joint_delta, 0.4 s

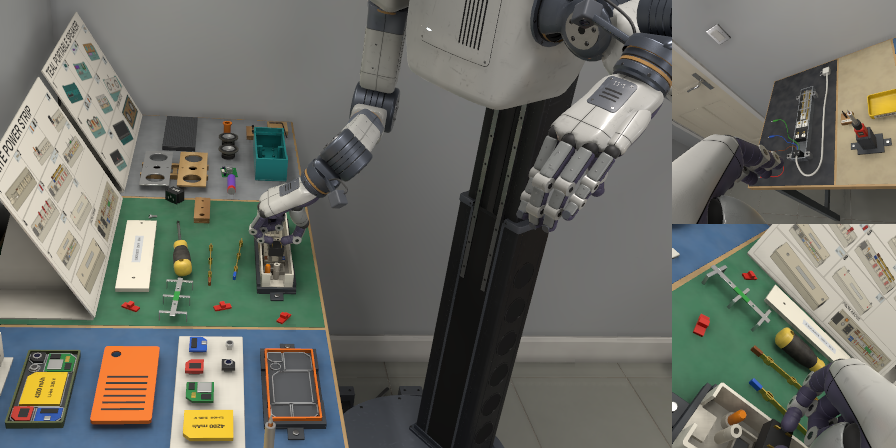R joints -12 12 -38 115 -36 -91 68, 354 -149 63, -4 -11 -99, 84 -55 3, 5, tips 18 32 107, 18 60 107, 6 45 64, -10 42 58, -22 42 52. L joints -9 75 41 120 78 -89 19, 429 455 466, 0 0 -100, -100 0 0, 96, tips 15 12 123, 21 -106 124, 4 -106 125, -13 -107 122, -28 -104 102. Torso joints 879. Base. Camera 1131 881 846, -58 -65 -49, -78 62 10

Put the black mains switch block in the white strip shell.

R515493483452491506520495t500503498i501496498m500500500r500500500l500500500 L500500500499500500500500 B500500500
